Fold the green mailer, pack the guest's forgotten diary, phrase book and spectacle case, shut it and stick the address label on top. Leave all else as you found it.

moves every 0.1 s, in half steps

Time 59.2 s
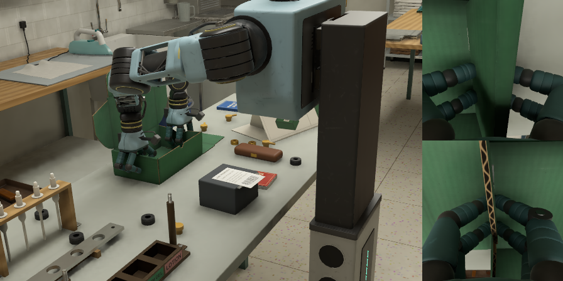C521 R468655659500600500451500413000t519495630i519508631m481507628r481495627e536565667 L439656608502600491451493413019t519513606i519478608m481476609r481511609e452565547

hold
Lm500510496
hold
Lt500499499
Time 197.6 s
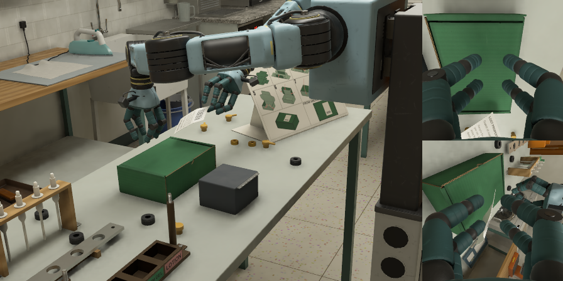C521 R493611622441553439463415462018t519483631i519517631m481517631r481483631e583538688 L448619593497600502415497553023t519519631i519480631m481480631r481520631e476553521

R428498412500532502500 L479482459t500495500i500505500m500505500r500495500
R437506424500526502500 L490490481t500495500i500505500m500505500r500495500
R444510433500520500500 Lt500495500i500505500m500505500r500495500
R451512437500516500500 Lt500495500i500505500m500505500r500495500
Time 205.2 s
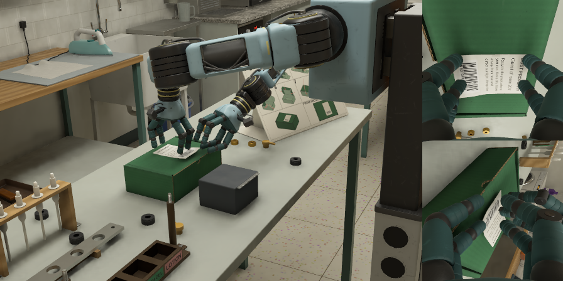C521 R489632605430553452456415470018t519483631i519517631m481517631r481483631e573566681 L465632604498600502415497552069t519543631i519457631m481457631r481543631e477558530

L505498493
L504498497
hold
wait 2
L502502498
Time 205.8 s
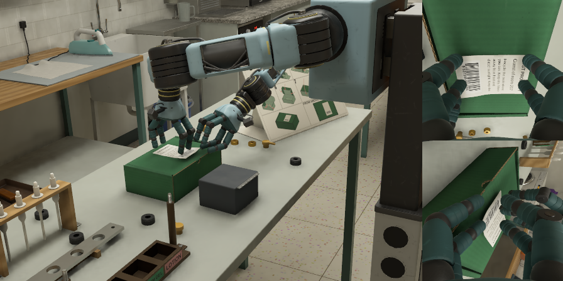C521 R489632605430553452456415470018t519483631i519517631m481517631r481483631e573566681 L466631604498600502415497552069t519543631i519457631m481457631r481543631e477558529

L504506497
L506510497
L506510497
L506512497
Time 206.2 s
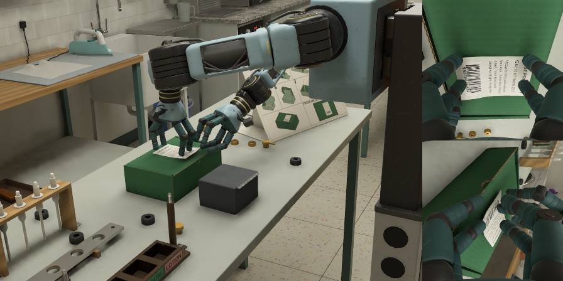C521 R489632605430553452456415470018t519483631i519517631m481517631r481483631e573566681 L466633603498600502415497552069t519543631i519457631m481457631r481543631e477559529

L506512497
L504514497
L502514498
L502514498
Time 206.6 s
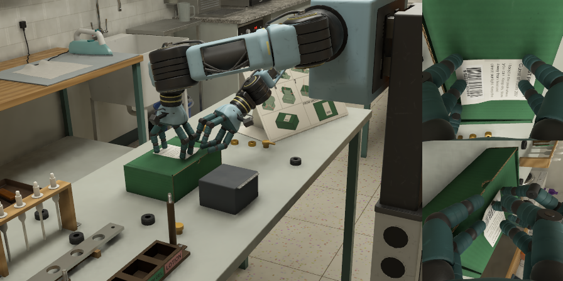C521 R489632605430553452456415470018t519483631i519517631m481517631r481483631e573566681 L467635603498600501415497552069t519543631i519457631m481457631r481543631e477560529

L502514498
L502512498
L502510498
hold
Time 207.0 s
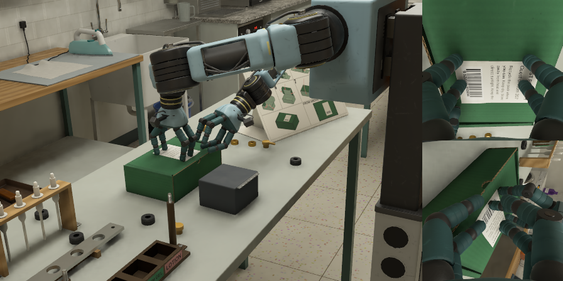C521 R489632605430553452456415470018t519483631i519517631m481517631r481483631e573566681 L467637603498600502415497552069t519543631i519457631m481457631r481543631e477561529

hold
R515488510 L502498498t500495500i500505500m500506500r500494500
R534474520 L502484498t500488500i500512500m500512500r500488500
R552458537 L506478501
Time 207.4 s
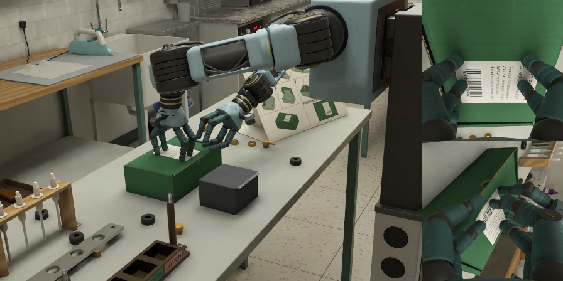C521 R491630606430553452456415470018t519483631i519517631m481517631r481483631e575565682 L466636603498600502415497552062t519539631i519461631m481461631r481539631e477560529

R565446548 L512474503t500493500i500507500m500507500r500493500
R574436566 L517482506500502500500t500489498i500516497m500517497r500483497
R579430576 L519488506500504500500t500497500i500504500m500504500r500496500
R578432586 L515496506t500490498i500515497m500514497r500486497
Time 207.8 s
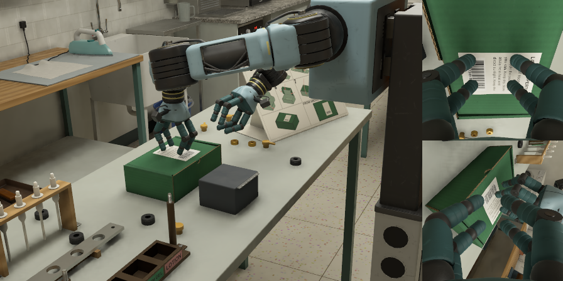C521 R503620617430553452456415470018t519483631i519517631m481517631r481483631e590554690 L469633604498600502415497553036t519527630i519474630m481475630r481525630e477559529

R572436588 L510500501t500502501i500497501m500497501r500503501
R554452567 L508504499
R535468543 L510508499
R518484518 L510514499t500502500
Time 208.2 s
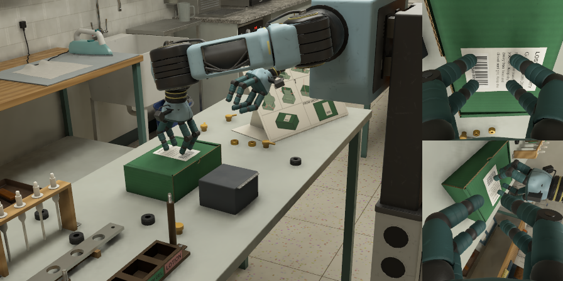C521 R513611629430553452457415470018t519483631i519517631m481517631r481483631e606543692 L470633605498600502416497554039t519528631i519473631m481473631r481527631e477559529

L506518499
L502522498
L500522498
L500516498
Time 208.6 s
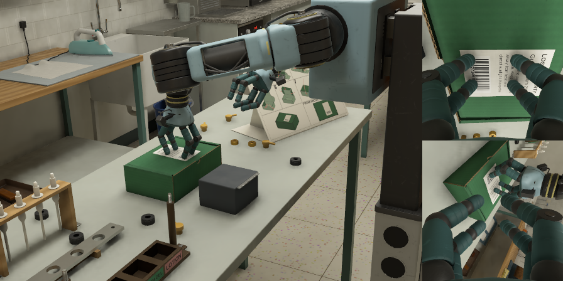C521 R514611631430553452456415470018t519483631i519517631m481517631r481483631e608541692 L471636605498600501416497554041t519528631i519471631m481472631r481528631e477561530

L502510498
L500496498r500501500
L496484501m500498500
L474478515500500500500
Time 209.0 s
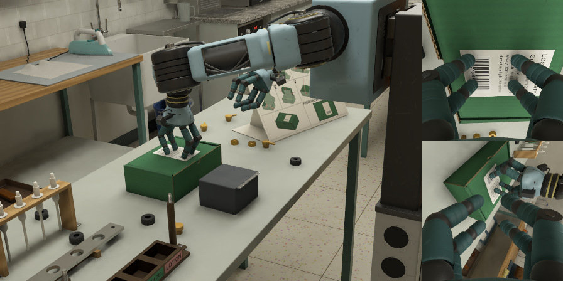C521 R514611631430553452456415470018t519483631i519517631m481517631r481483631e607541692 L471636605498600501416497554041t519529631i519472631m481472631r481528631e477561530

L456482527m500499500
L461496525
L478510513
L494520503
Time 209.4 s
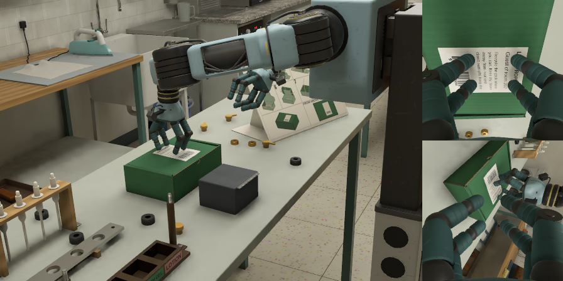C521 R514611631430553452456415470018t519483631i519517631m481517631r481483631e608541692 L464635609498600501416498554041t519529631i519471631m481471631r481529631e478561535

L500522498
L500516498
R500500498 L500510496
L500496498
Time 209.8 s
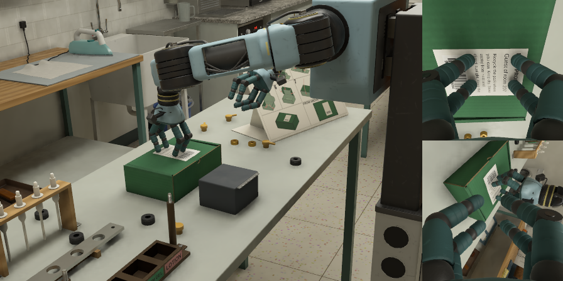C521 R514611630430553452456415470018t519483631i519517631m481517631r481483631e608541692 L464636609497600501416497554041t519529631i519472631m481471631r481529631e478561536

L502484500
L510480513
L519484525
L521498523
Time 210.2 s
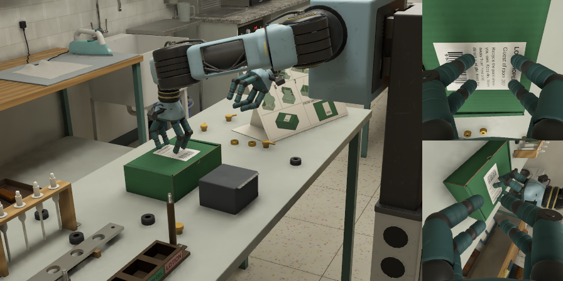C521 R514611631430553452456415470018t519483631i519517631m481517631r481483631e607541692 L465634611498600501416497554041t519529631i519471631m481471631r481529631e478561537

L512510514
L504520502
L500522498
L500516496
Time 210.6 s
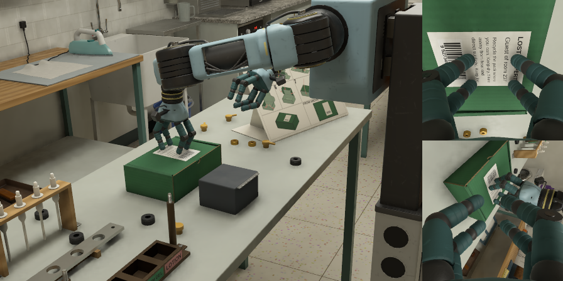C521 R514611631430553452456415470018t519483631i519517631m481517631r481483631e608541692 L467636613498600501416497554041t519529631i519471631m481471631r481529631e479562539

L502510496
L500498496
L505484495
L527482481
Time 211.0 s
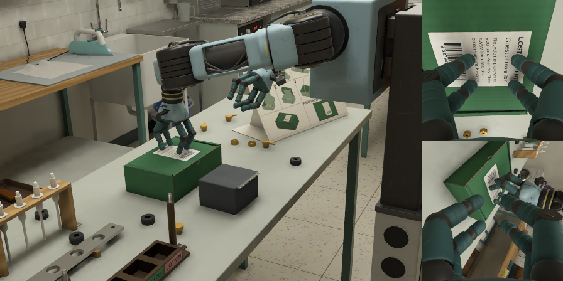C521 R514611631430553452456415470018t519483631i519517631m481517631r481483631e607541692 L467636613498600501416497554041t519529631i519471631m481471631r481529631e479562539

L548484468
L546500467
L529510479e497500492
L509520493
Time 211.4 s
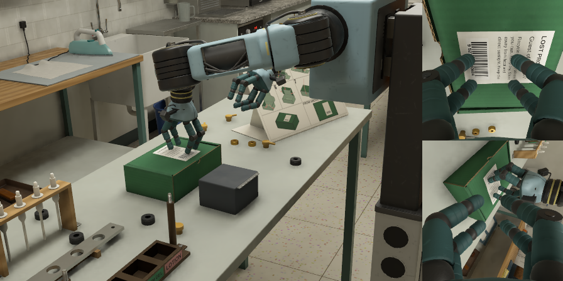C521 R514611630430553452456415470018t519483631i519517631m481517631r481483631e608541692 L473635609497600502416497554041t519529631i519471631m481471631r481529631e478561534

L500522498
L500518500
hold
hold
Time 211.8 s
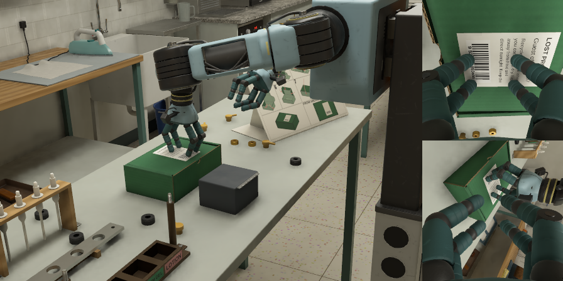C521 R514611630430553452456415470018t519483631i519517631m481517631r481483631e607541692 L473637609497600501416497554041t519529631i519471631m481471631r481529631e478561534

hold
R508494503t500494500i500506500m500506500r500493500 L499488494t500505501i500496501m500496501r500504501
R518490504t500487500i500513500m500513500r500487500 L497464490i500495501m500495501r500505501
R518488502 L491444473t500506500i500495500
